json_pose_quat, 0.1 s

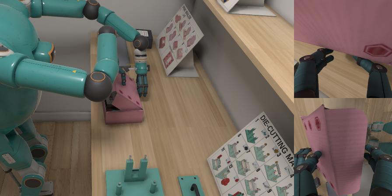R 415 -50 968, 8 0 -100, -100 -2 -8, 108, tips 0 -64 145, 12 62 147, -12 61 147. L 579 13 869, 3 -42 -91, -3 91 -42, 48, tips 0 33 145, 12 -32 147, -12 -31 147. Base. Camera 292 -1074 1723, 22 75 -62, 97 -18 13
{"right": {"position": [0.415, -0.050, 0.968], "rotation": [0.028, -0.715, 0.698, -0.026], "gripper": 0.108, "thumb": [0.000, -0.064, 0.145], "index": [0.012, 0.062, 0.147], "middle": [-0.012, 0.061, 0.147]}, "left": {"position": [0.579, 0.013, 0.869], "rotation": [0.013, -0.018, 0.977, -0.214], "gripper": 0.048, "thumb": [0.000, 0.033, 0.145], "index": [0.012, -0.032, 0.147], "middle": [-0.012, -0.031, 0.147]}, "base": [0.000, 0.000, 0.000]}

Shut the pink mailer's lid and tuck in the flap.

{"right": {"position": [0.424, -0.050, 0.955], "rotation": [0.027, -0.715, 0.698, -0.026], "thumb": [0.000, -0.063, 0.146], "middle": [-0.012, 0.062, 0.147]}, "left": {"position": [0.578, 0.012, 0.868], "rotation": [0.010, -0.019, 0.977, -0.214], "middle": [-0.012, -0.032, 0.147]}}
